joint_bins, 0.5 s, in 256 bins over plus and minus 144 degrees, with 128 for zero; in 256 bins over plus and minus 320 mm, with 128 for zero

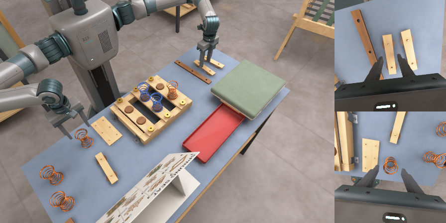R joints 118 67 -104 123 -75 94 56, 469 -362 985, 0 0 -100, 0 -100 0, 78. L joints 104 68 -102 107 95 -90 -146, 546 439 910, 0 0 -100, 8 100 0, 50. Torso joints 611. Base. Camera 1087 -395 1771, -42 39 -82, 70 71 -2

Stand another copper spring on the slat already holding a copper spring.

122 129 126 130 122 123 128 156 128 128 128 128 128 128 128 100 128 128 128 128
